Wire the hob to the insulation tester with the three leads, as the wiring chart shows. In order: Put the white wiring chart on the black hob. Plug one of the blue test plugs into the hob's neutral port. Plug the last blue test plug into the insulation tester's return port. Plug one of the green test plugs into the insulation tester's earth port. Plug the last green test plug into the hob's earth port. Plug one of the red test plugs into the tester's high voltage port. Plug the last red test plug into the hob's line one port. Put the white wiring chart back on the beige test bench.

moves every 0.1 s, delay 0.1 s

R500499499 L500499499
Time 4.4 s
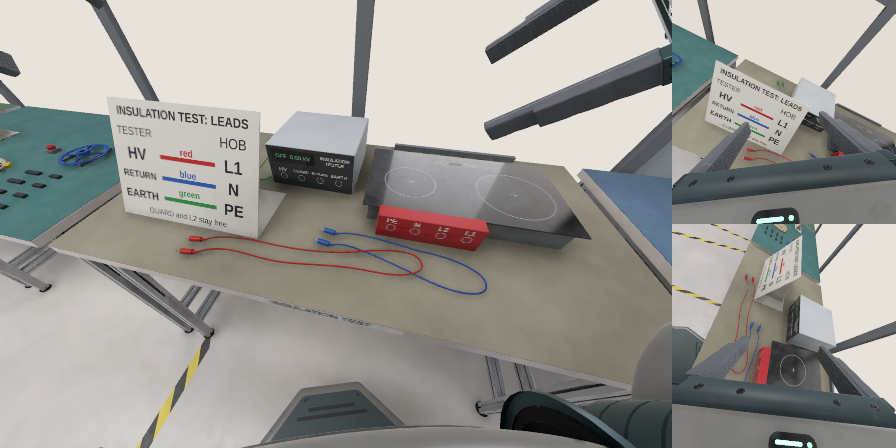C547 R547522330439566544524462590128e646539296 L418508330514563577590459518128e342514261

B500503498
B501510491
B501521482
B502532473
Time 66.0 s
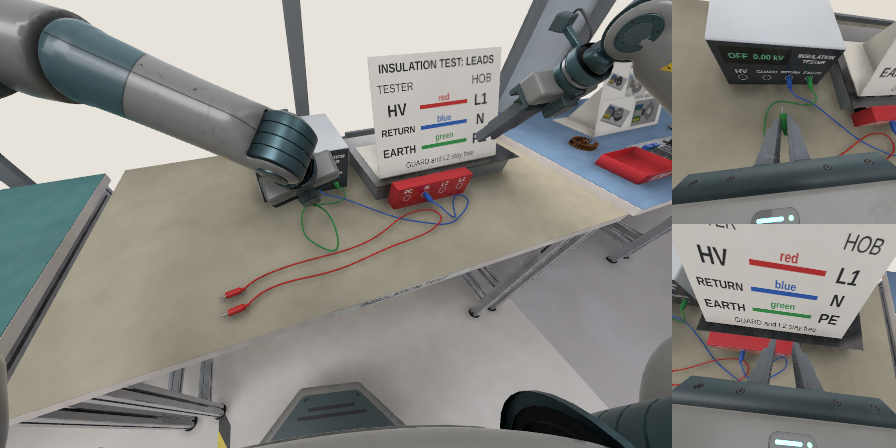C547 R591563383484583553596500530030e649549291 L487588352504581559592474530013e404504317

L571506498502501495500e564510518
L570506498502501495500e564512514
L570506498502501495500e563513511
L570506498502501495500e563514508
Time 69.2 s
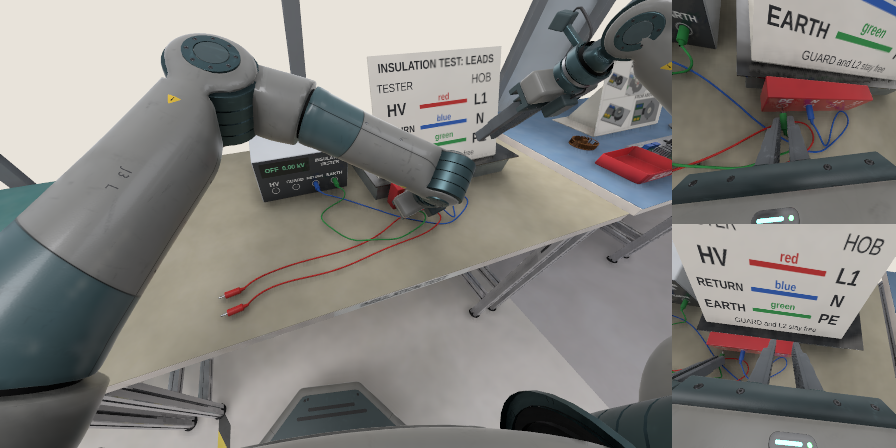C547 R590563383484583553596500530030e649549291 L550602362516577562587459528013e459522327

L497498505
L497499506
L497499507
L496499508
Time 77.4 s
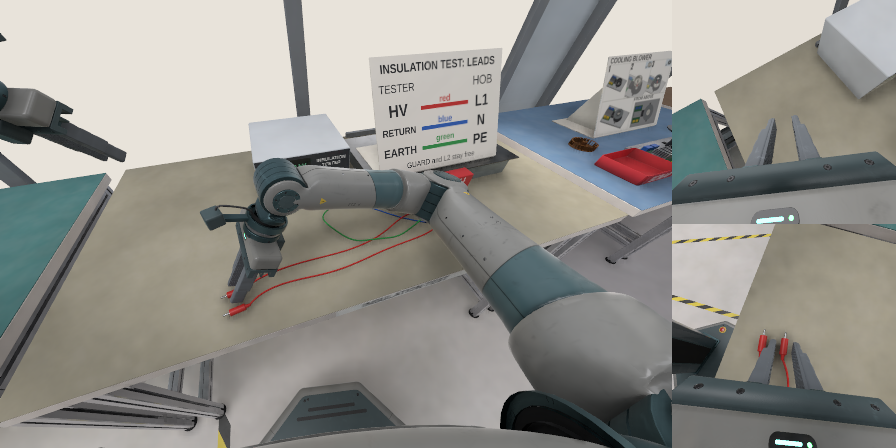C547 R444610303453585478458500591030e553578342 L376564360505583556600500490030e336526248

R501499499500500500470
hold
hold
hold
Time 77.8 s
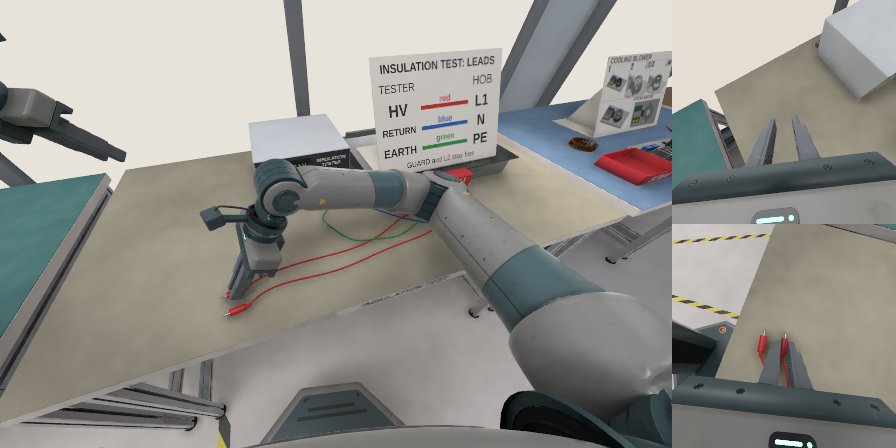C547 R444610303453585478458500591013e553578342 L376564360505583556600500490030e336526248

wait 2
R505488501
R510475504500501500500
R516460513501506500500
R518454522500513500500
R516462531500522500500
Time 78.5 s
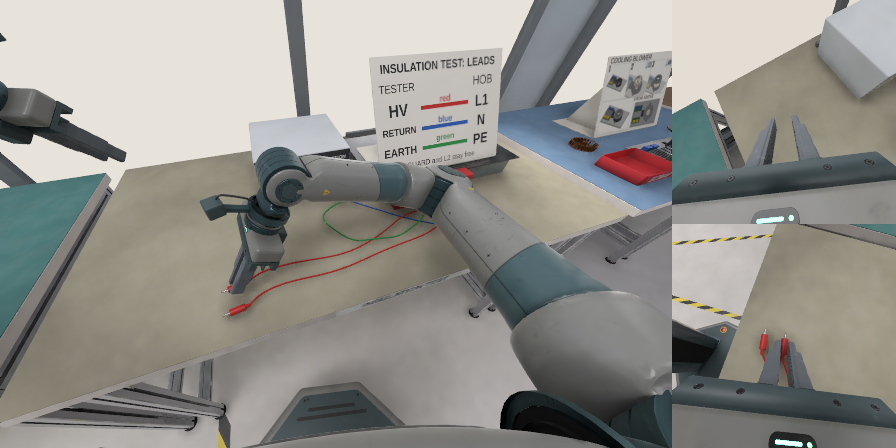C547 R447604304453585479460500591013e555573343 L376564360505583556600500490030e336526248

R512476536500529500500
R509490540500533500500
R507497541501535501500
R507499542501536501500
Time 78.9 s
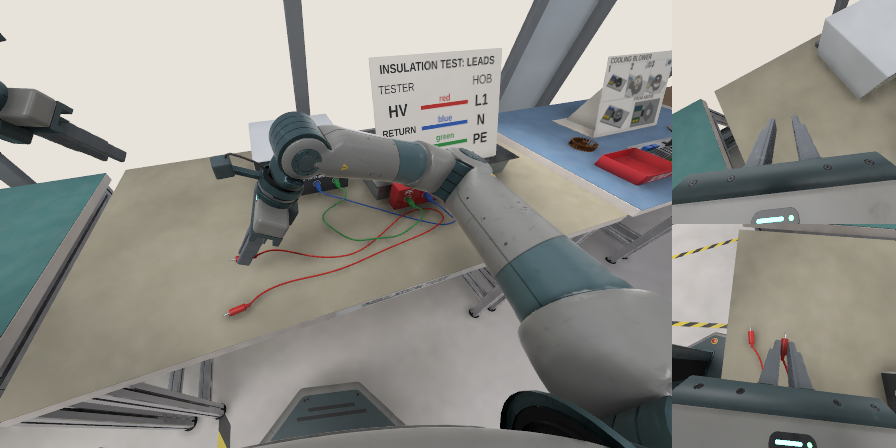C547 R451594316449586493488500599013e561566344 L376564360505583556600500490030e336526248

R507500541501536500500
R508499540500536500500
R508500540500536500500
R509499540501536500500e491492501
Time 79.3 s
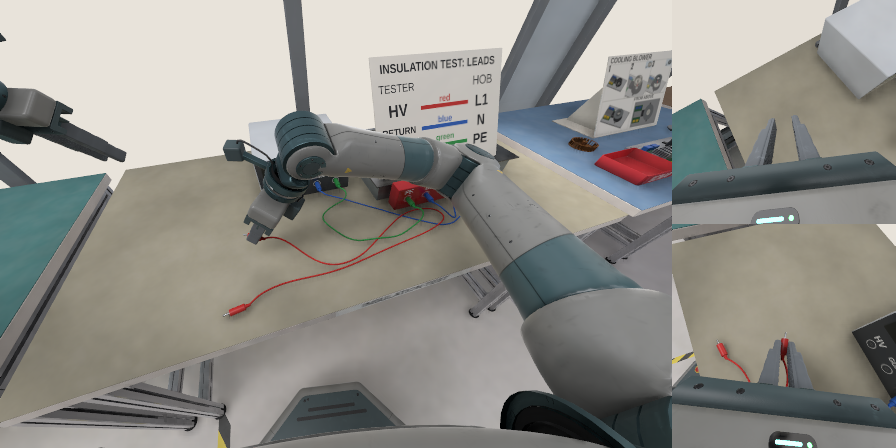C547 R453594330450585515529500596013e563564344 L376564360505583556600500490030e336526248

R509499540501536500500e490490502
R510499540501536500500
R511500540501536500500
R511499539501536500500
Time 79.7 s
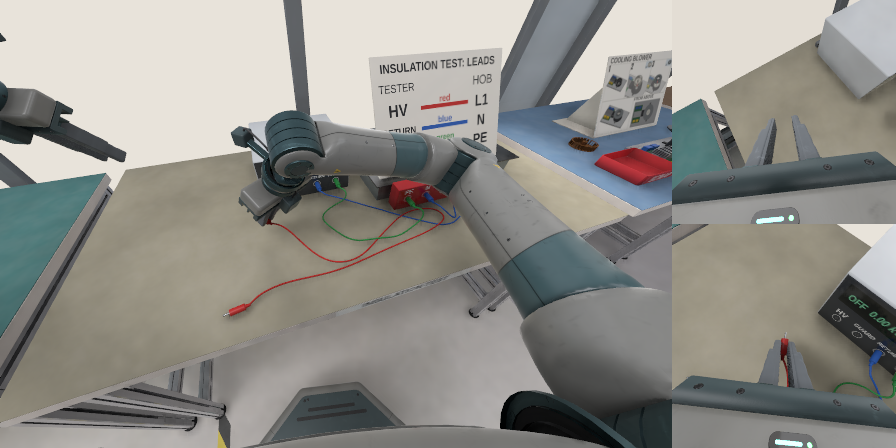C547 R456594344460585534565500576013e560560345 L376563360505583556600500490030e336526248

R511500538501536500500e482486501
R509507537501532500500e485484501
R506514537501527500500e486490500 Le500498500
R502519532500517500500
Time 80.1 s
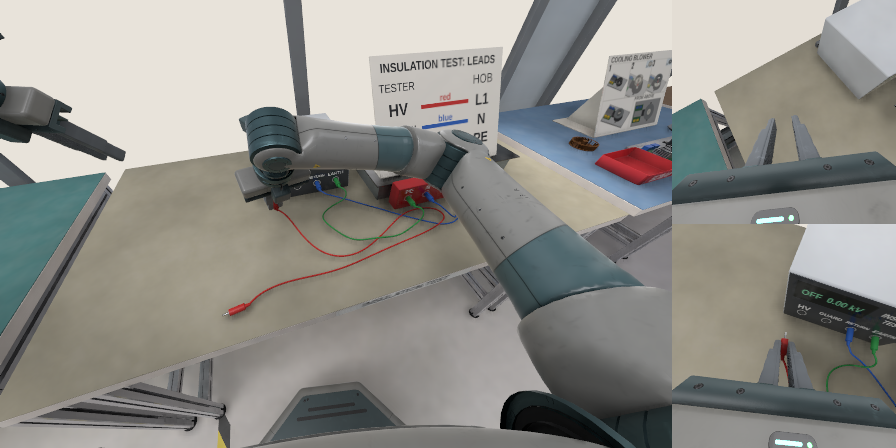C547 R459594357477585547590500544013e555556345 L376563360505583556600500490030e336526248

R499519525
R498514517
R497507511
R498501507
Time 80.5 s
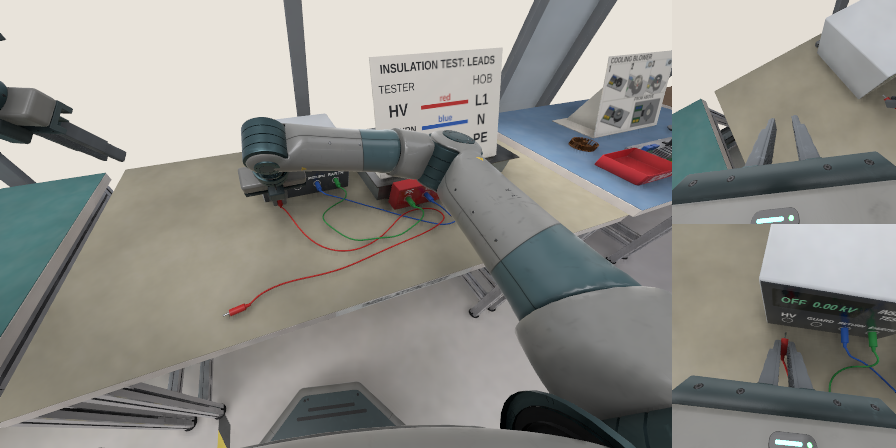C547 R459601366485586549595500530013e552558345 L376563360505583556600500490030e336526248

R499499504
hold
hold
hold
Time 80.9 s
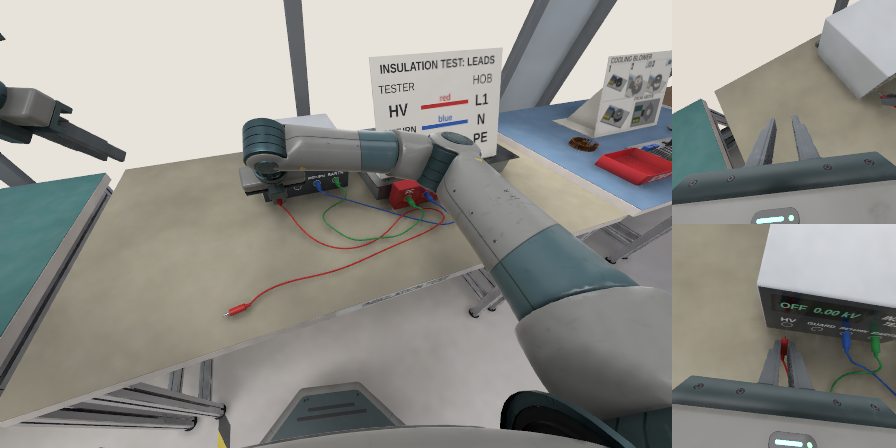C547 R458602369484585550595500530013e552558345 L376563360505583556600500490030e336526248

hold
R500499500
R500499502
R499499503500501500500
R499498504
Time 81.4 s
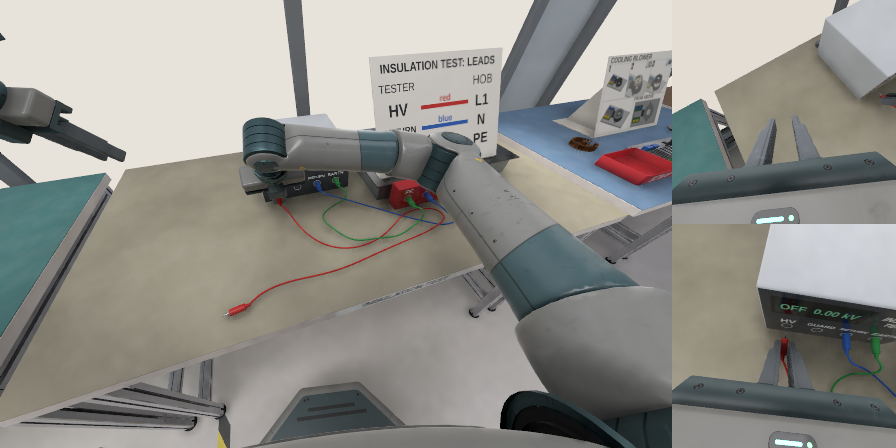C547 R458602369484585550595500530013e552558345 L376563360505583556600500490030e336526248

R499498504
R499498505
R499499505
R499499506
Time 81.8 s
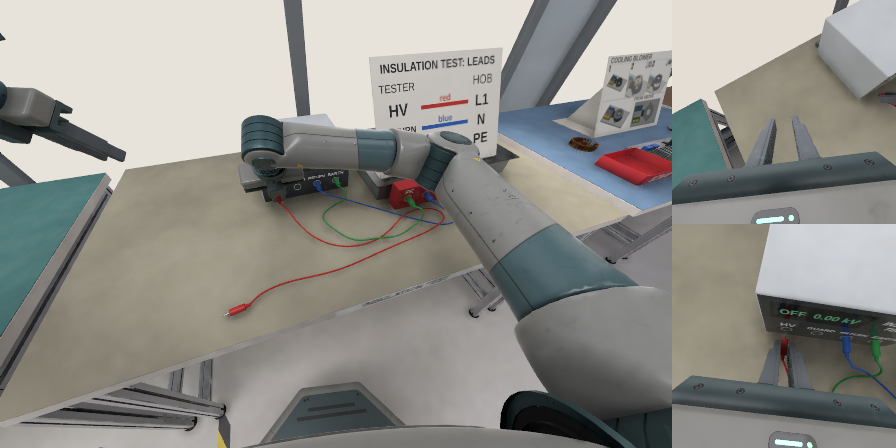C547 R457602371485585550596500529013e551558345 L376563360505583556600500490030e336526248

R499499506
R499499506
R499499506
R498498506
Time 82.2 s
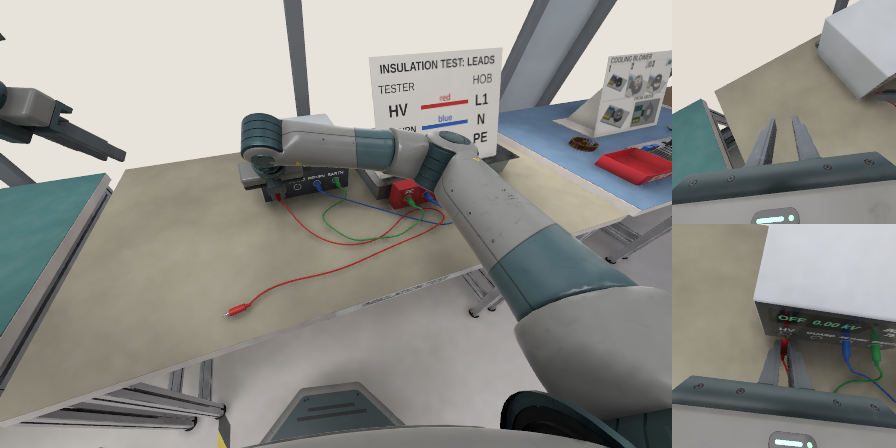C547 R457602373485586550596500529013e551558345 L376563360505583556600500490030e336526248

R498498507501500501500
R498498507
R498498507
R498498509
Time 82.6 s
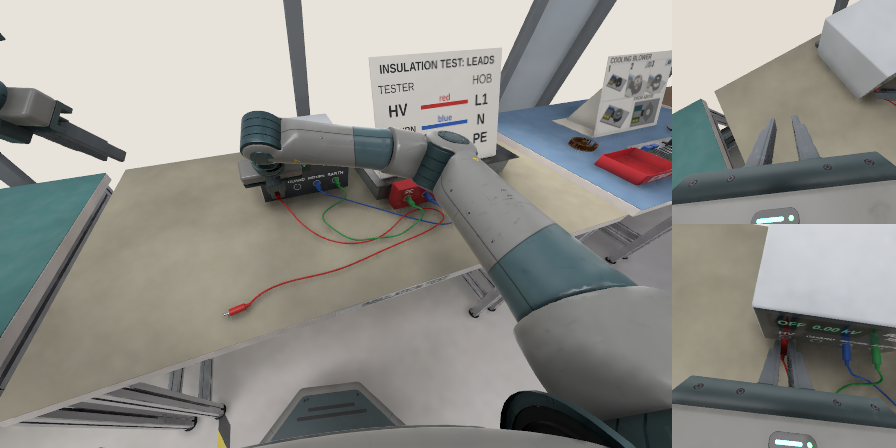C547 R456602375485586549596500529013e550558345 L376563360505583556600500490030e336526248

R497499510
R497499510
hold
R499499506
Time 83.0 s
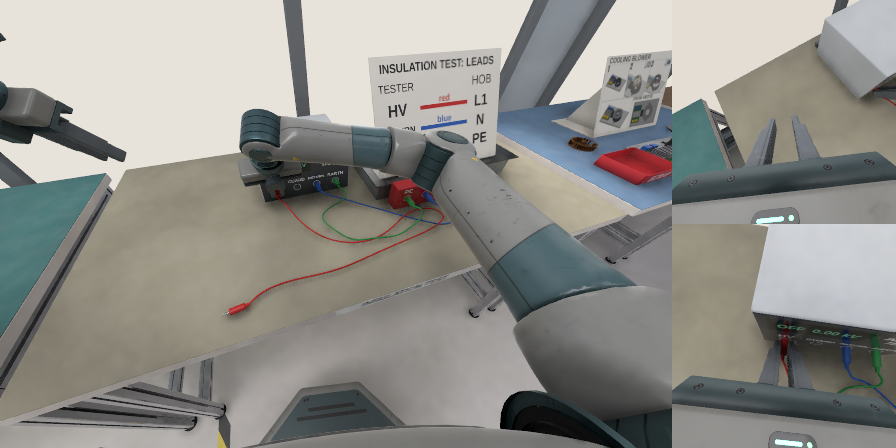C547 R456602376485586549596500529013e549558345 L376563361505583556600500490030e336526249

R499499503
R500499501
R501499500
R501499499
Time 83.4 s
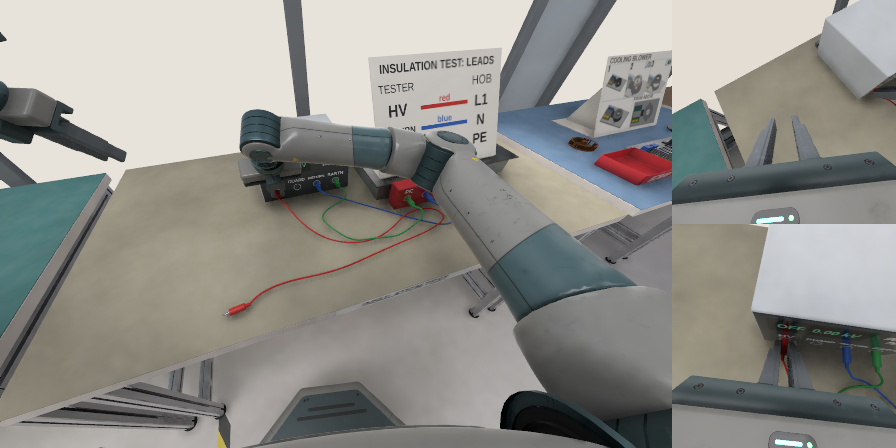C547 R456602376485586549596500529013e549558345 L376564361505583556600500490030e336526249

hold
hold
R500498499
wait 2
R501498498
R501498497
hold
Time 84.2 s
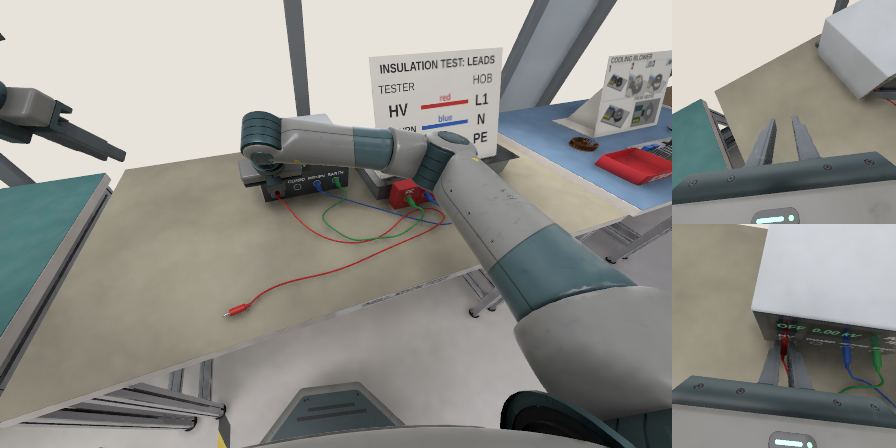C547 R456602375485585550596500529013e550558345 L376563360505583556600500490030e336526248

hold
R501498499
hold
hold
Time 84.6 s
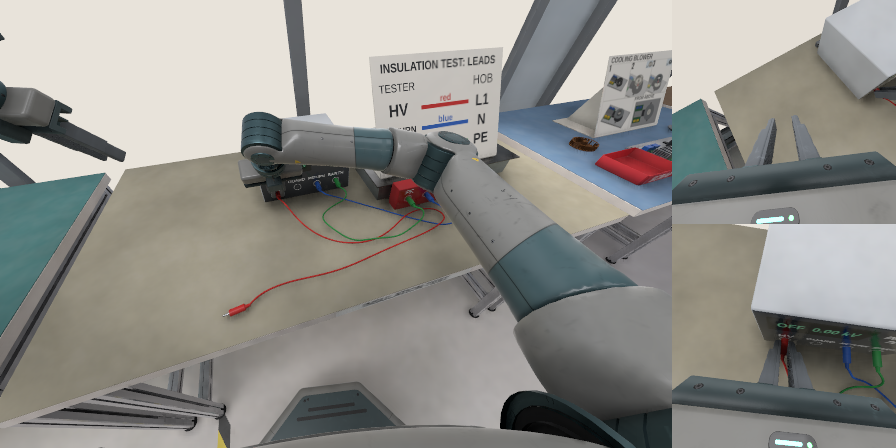C547 R456602375485585550596500529013e550558344 L376563360505583556600500490030e336526248

hold
R501499499
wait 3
R501499499500500500517
hold
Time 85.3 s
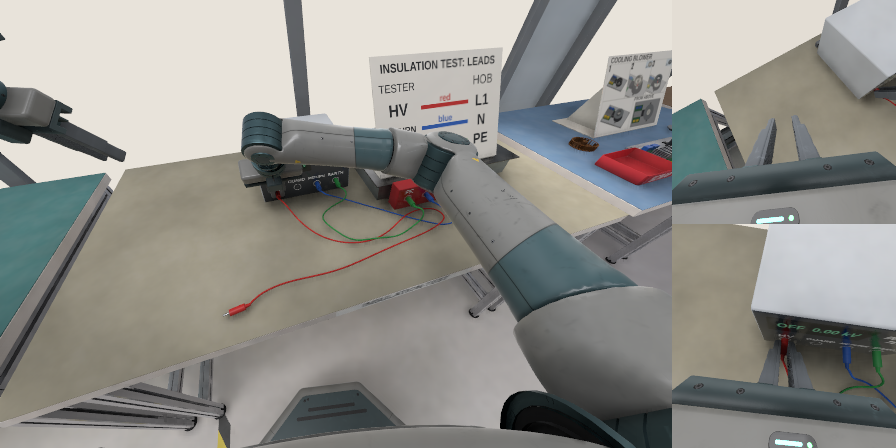C547 R456602376485585550596500529013e550558345 L376563360505583556600500490030e336526248

hold
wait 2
R503493495
R504483488
R505474477500496500500
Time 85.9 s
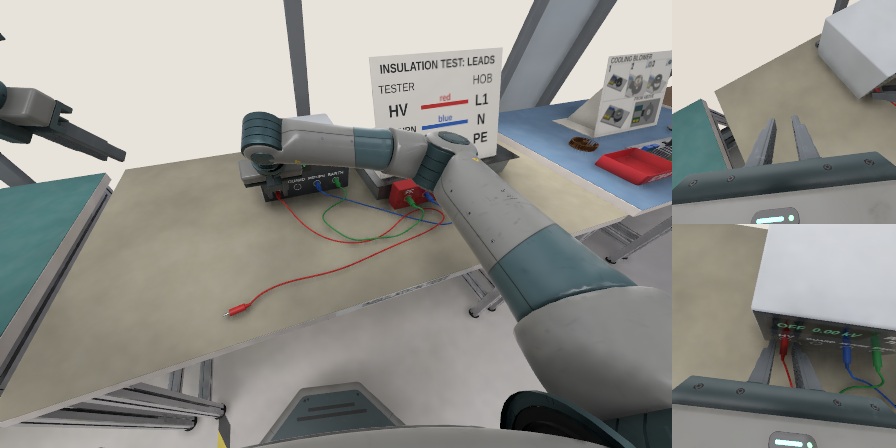C547 R456602375485585550596500529030e550558345 L376563360505583556600500490030e336526248

R506468466500491500500
R504474458500483499500
R501485454500475499500
R499496452499469499500
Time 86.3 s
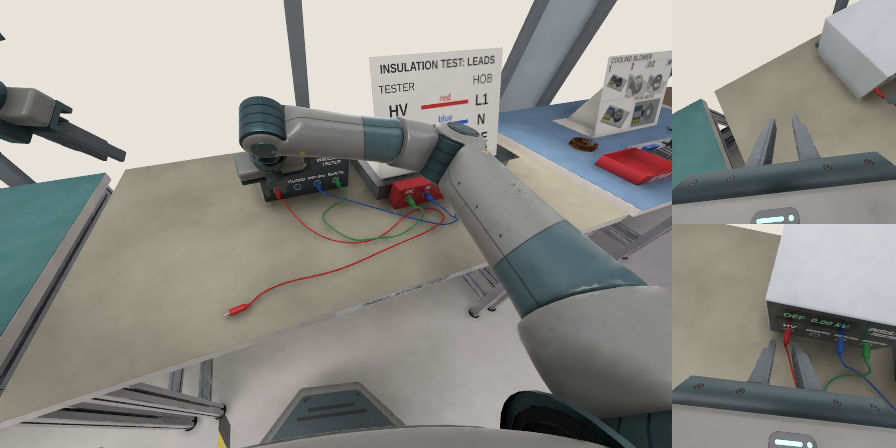C547 R457593366480585549593500537030e553553345 L376563360505583556600500490030e336526248

R498502452499467500500
R498503451499467500500
R498503450499467499500
R498503450499466499500
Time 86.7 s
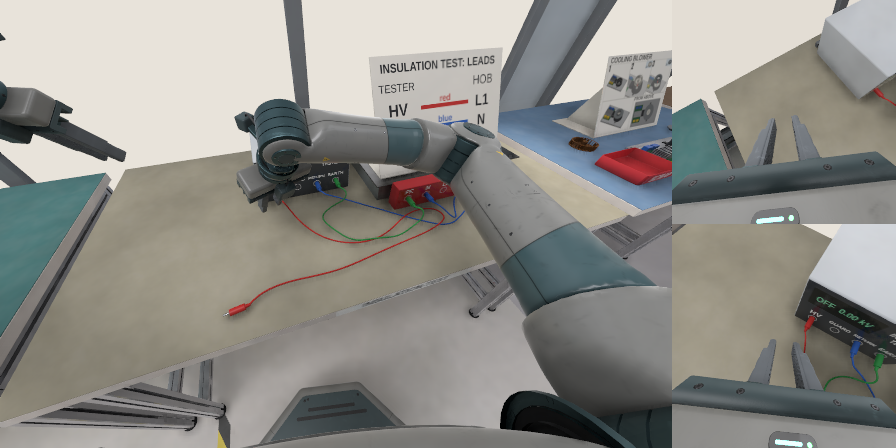C547 R457592350465585539574499567030e560554345 L376563360505583556600500490030e336526248

R499503450499466499500
R499503450499466500500
R500502449499466500500
R501502449499467500500
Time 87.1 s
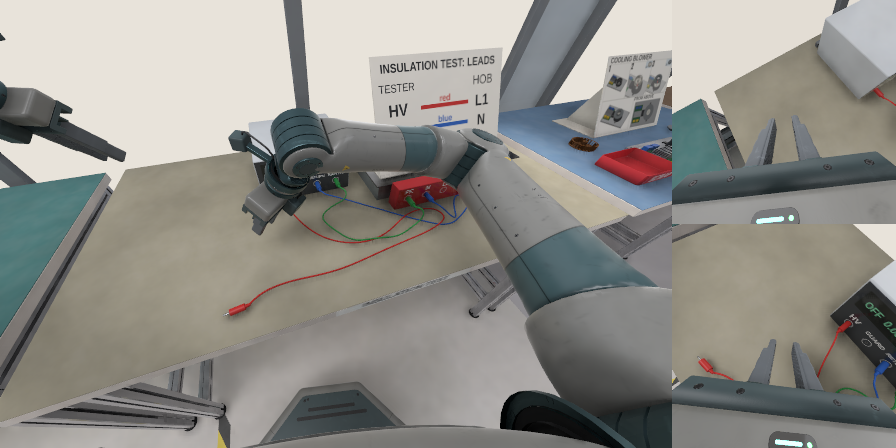C547 R456593334454586523543499590030e564557345 L376563360505583556600500490030e336526248

R501502449499467500500e503506499
R501503449499467499500
R501503449499466499500
R502502451499467499500
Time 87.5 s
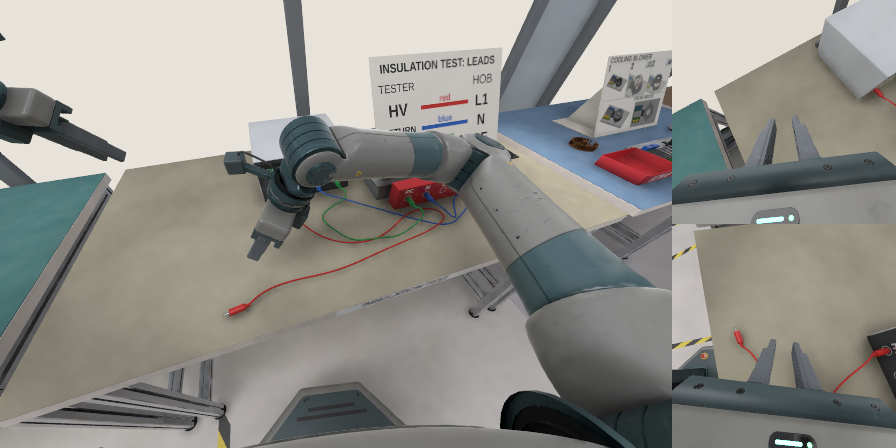C547 R456594318449586504506499600030e566559344 L376563360505583556600500490030e336526248

R502502455499470500500
R503501462499475500500
R503501470500480500500
R502501478500486500500
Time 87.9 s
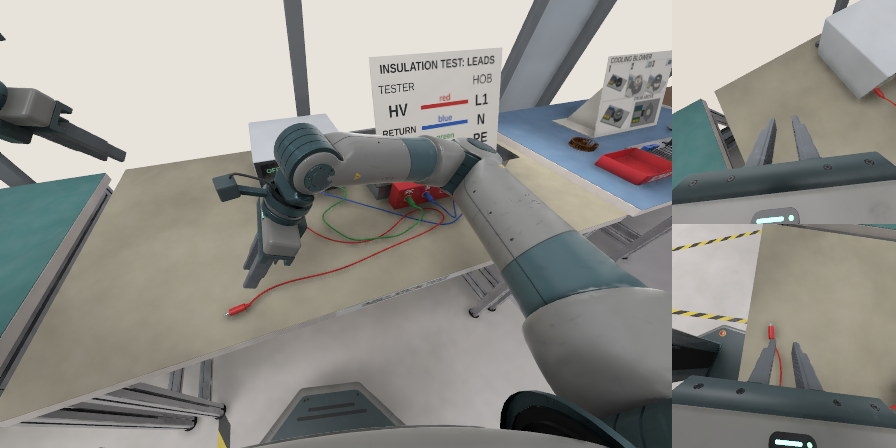C547 R456595302452587486471500596030e563561345 L376563360505583556600500490030e336526248

R502500485500491500500
R501500491499495500500
hold
hold
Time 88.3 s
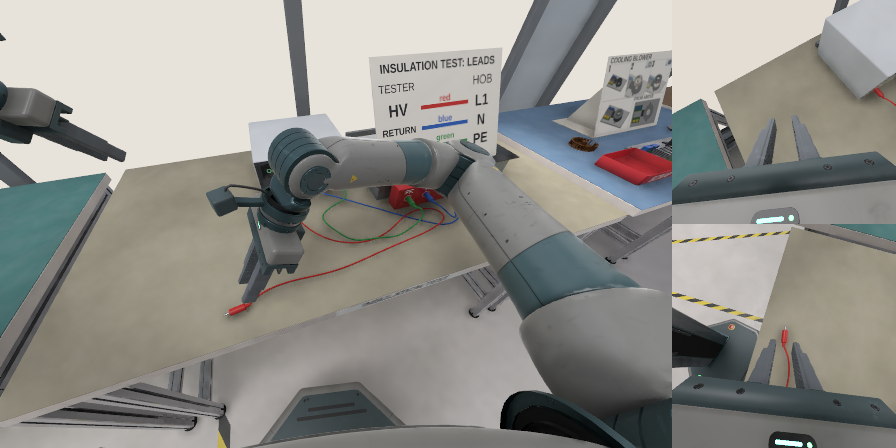C547 R456596297454587479458500591030e560562345 L376563360505583556600500490030e336526248

hold
R496507497501499500500
R491516495501498500500
R486525492501497500500
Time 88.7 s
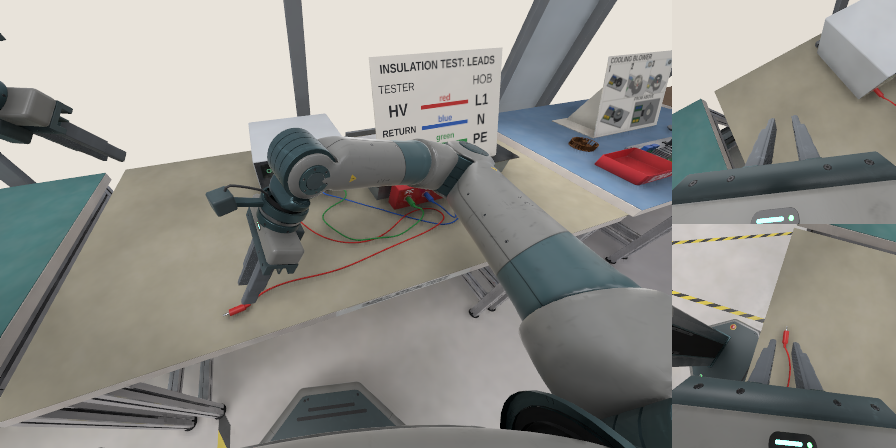C547 R456596296455586478458500591030e560563344 L376563360505583556600500490030e336526248

R484529491
R486528492500498500500
R490522493
R494515495
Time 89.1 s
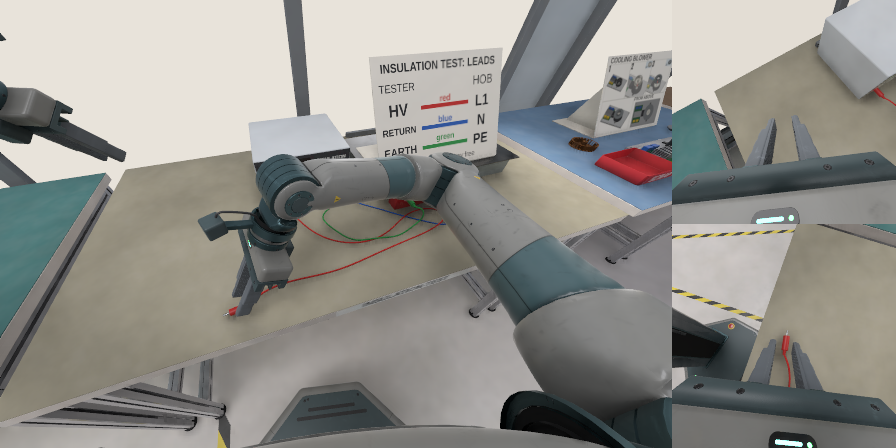C547 R451605294456587478455500589030e555569344 L376563360505583556600500490030e336526248

R497509497
hold
R500502499
hold
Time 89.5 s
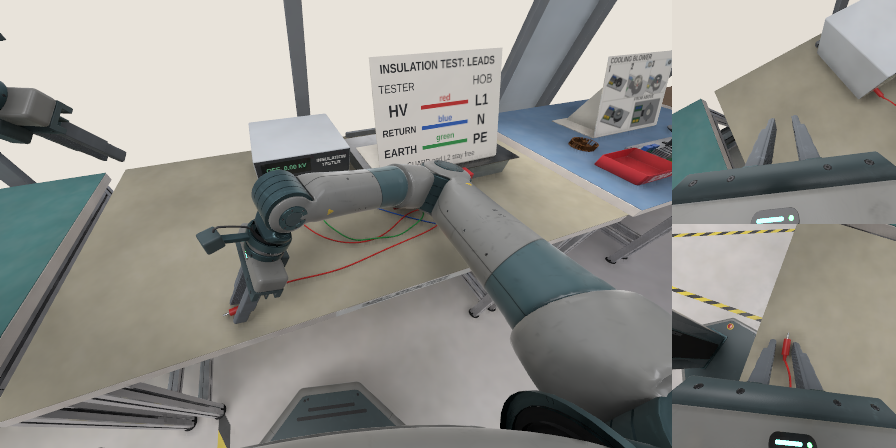C547 R449610293456587477454500589030e553572343 L376563360505583556600500490030e336526248

R501500499500500500470
hold
R501499499
hold
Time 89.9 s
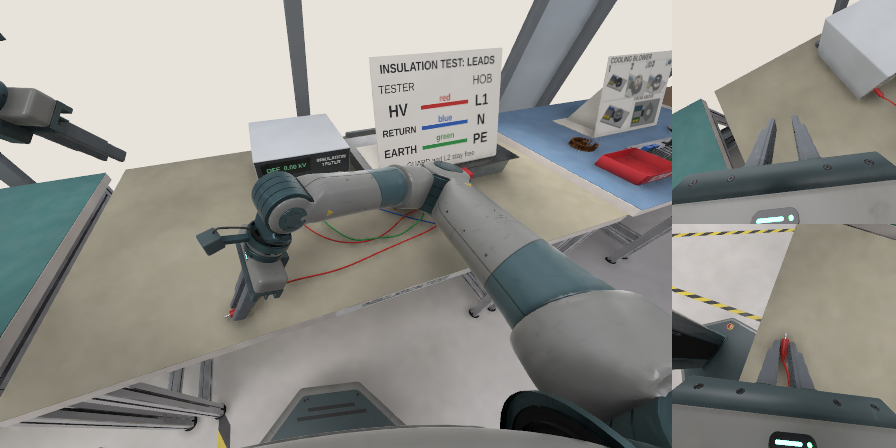C547 R449610293456587477454500589013e553572343 L376563360505583556600500490030e336526248

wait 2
R505488501
R510476504
R520462510500503500500
R531457514500506500500
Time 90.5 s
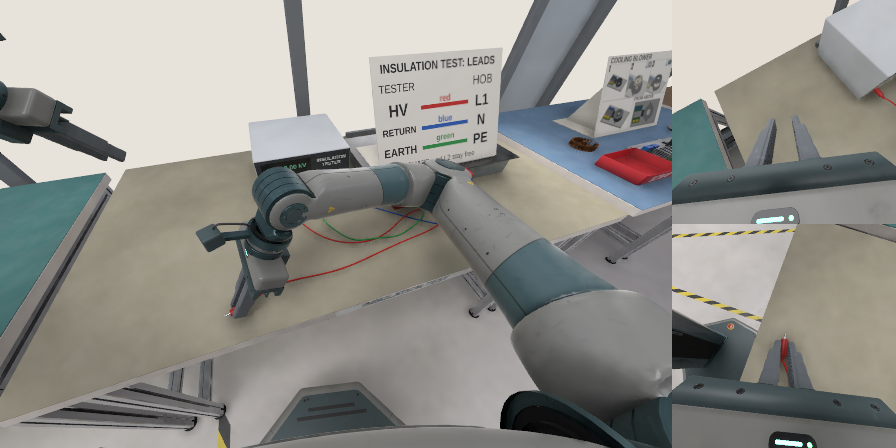C547 R450607293456587477454500589013e554570343 L376563360505583556600500490030e336526248

R543463521500511500500
R552474527500515500500e562481498
R553486536500518500500e568488493
R551491544500520500500
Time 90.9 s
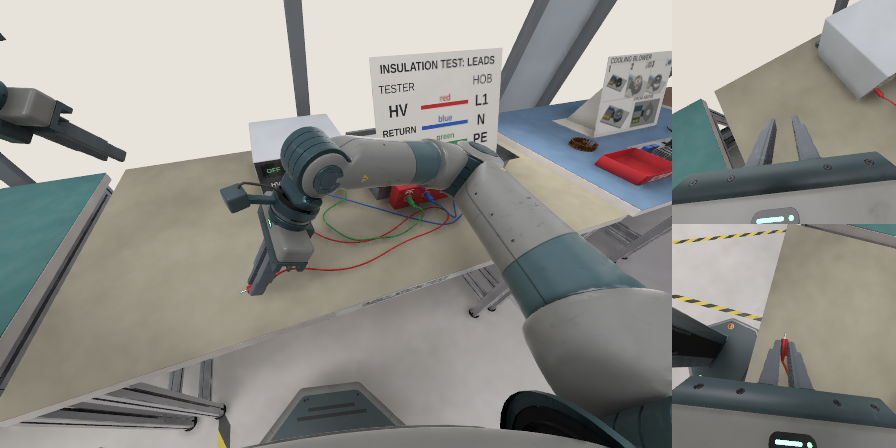C547 R462595300453587482464500593013e568562344 L376563360506583556600500490030e336526248

R549494549500520500500
R549496550500520499500
R551496548500520500500
R553497546500520500500
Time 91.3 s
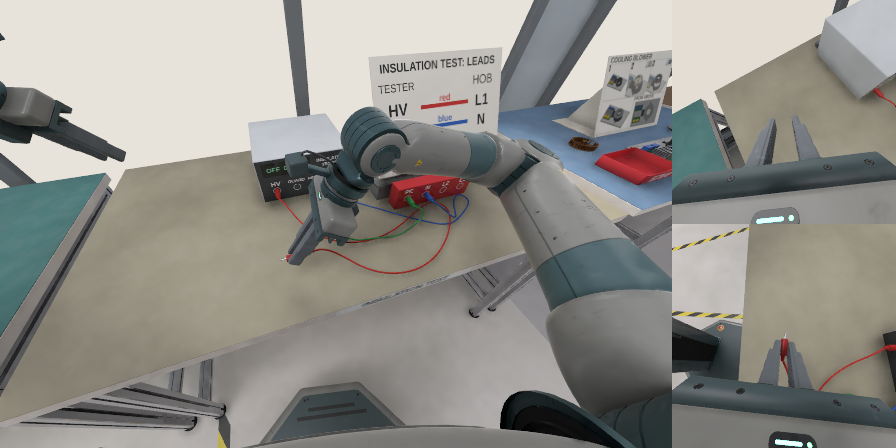C547 R478593315450586493486500599013e590560339 L376563360505583556600500490030e336526248

R556497543501520500500
R559497540501519499500
R561498536501519499500
R563498534500519499500e557495462
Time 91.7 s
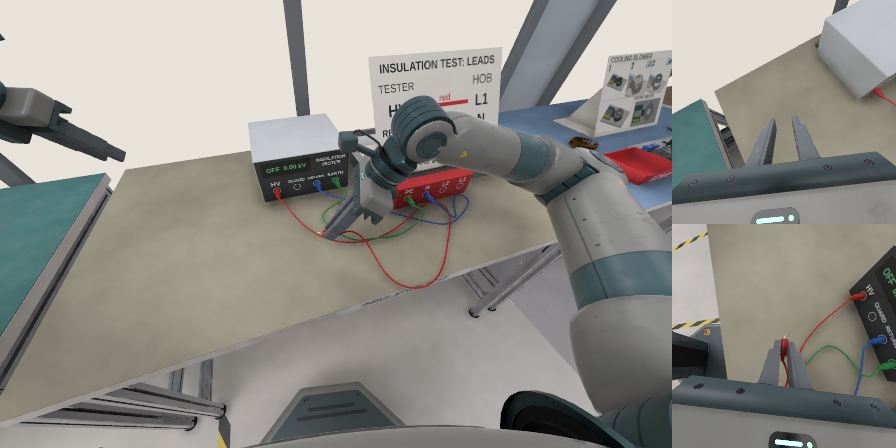C547 R496592330450586505509500600013e610560330 L375563360505583556600500490030e336526248

R564500531500520500500
R566500528500520500500
R567501524500521500500
R568501522500521500500
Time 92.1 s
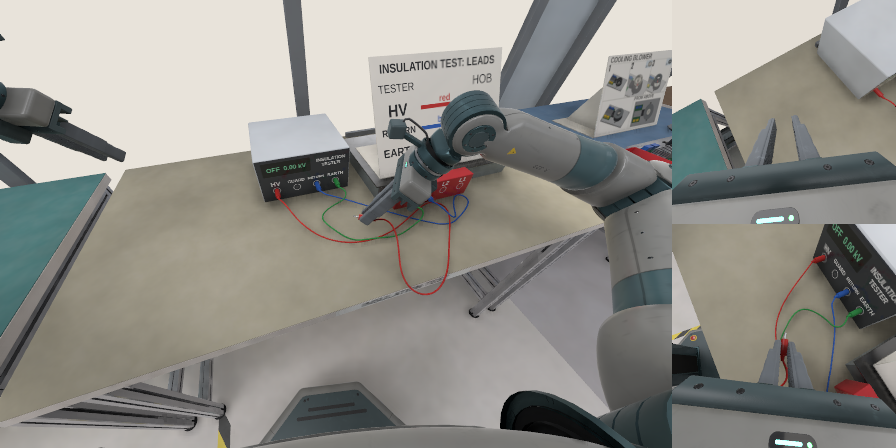C547 R517592341452586515531500595013e629559317 L375563360506583556600500490030e335526248

R568502519500522499500
R569503517500522499500
R570503514500523499500
R571504512501524500500e533490445
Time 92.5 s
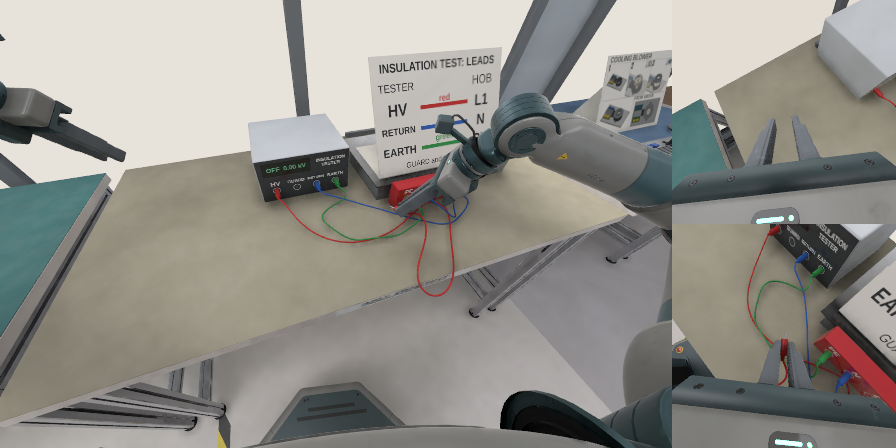C547 R540592348457587526554500584013e644558300 L375563360505583556600500490030e335526248

R571504511501525500500
R571504512501526500500
R569503518500525499500
R567502524500524499500
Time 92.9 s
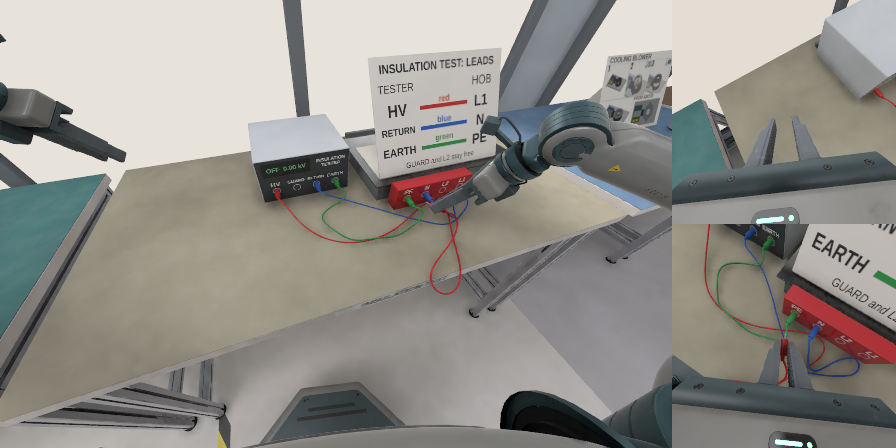C547 R563594353466586538575500566013e655555281 L375564361505583556600500490030e335526248

R566500528500523499500
R564501529500522500500
R555508530500519500500
R542515529500515500500
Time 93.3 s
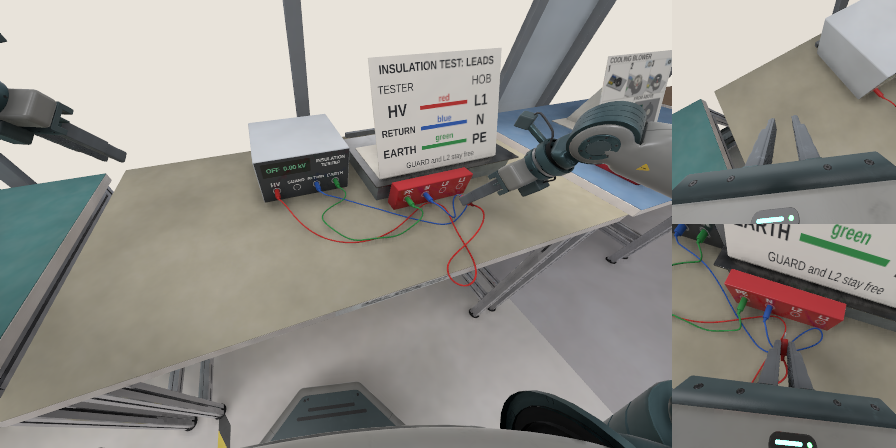C547 R586595361478587545590500544013e659554271 L375564361505583556600500490030e335526248

R523520526501509499500
R507519522501505499500
R498512516
R496506511
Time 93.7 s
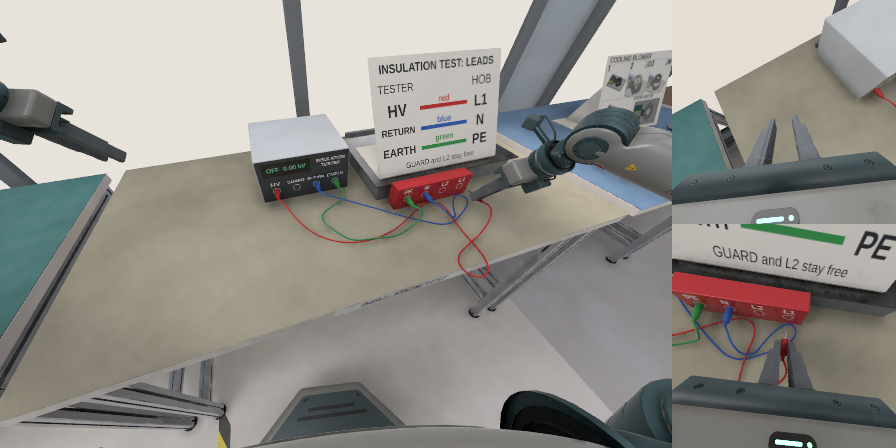C547 R596601371484587547595500531013e658555272 L375564361505583556600500490030e335526248

R497501507
R498499504
hold
hold
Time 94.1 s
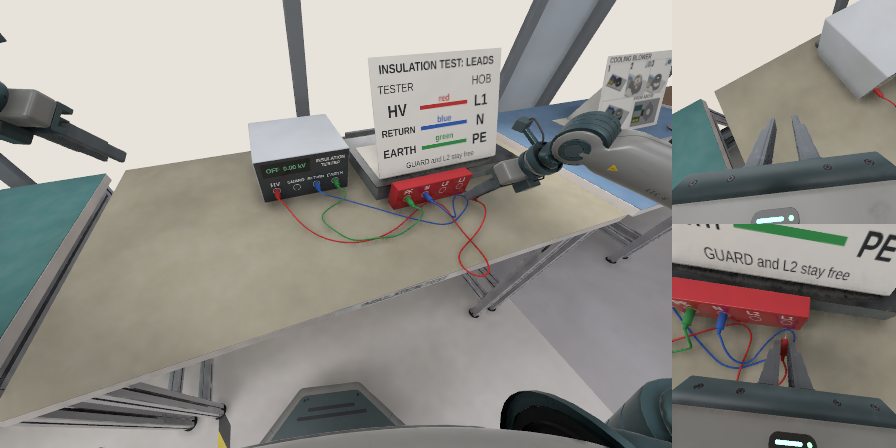C547 R595603374485587548595500531013e657557275 L375564361505583556600500490030e335526248

hold
R500499499
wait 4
R499499499
hold
hold
hold
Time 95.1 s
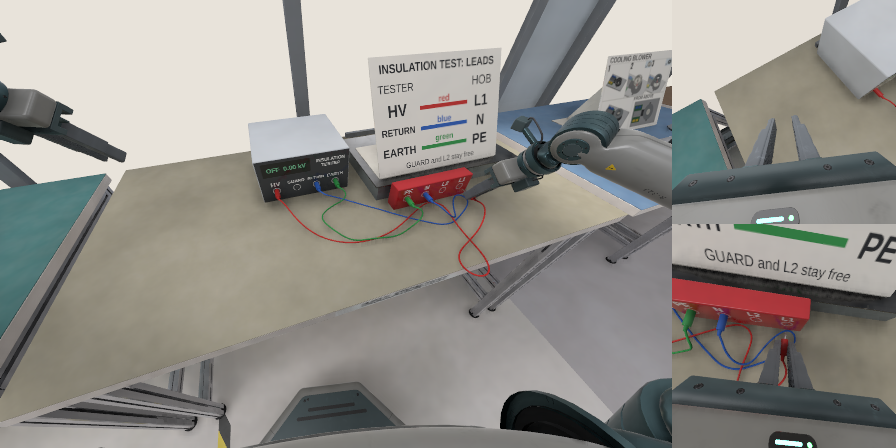C547 R595603374485586548595500531013e657557276 L375564361505583556600500490030e335526248

hold
R499499500
R499499502
R498499504
R498499505500499500500
R498499505
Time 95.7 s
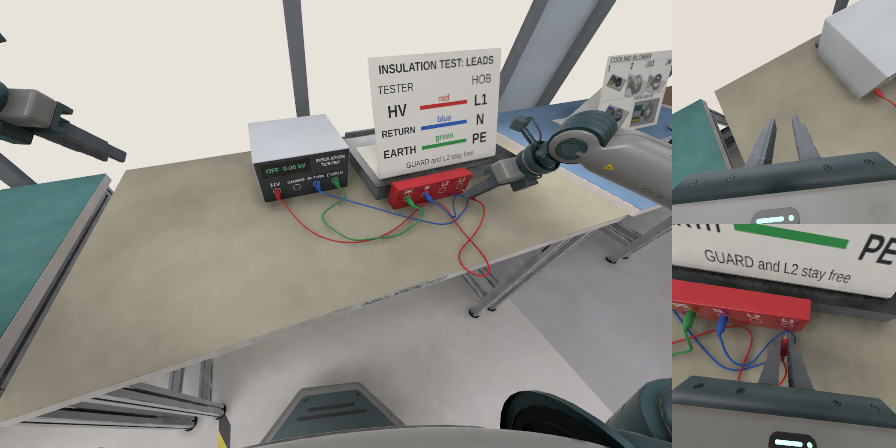C547 R594603375485587548595500531013e657557276 L375564361505583556600500490030e335526248

R498499504
R498499505
R497499505
R497499506e497499508
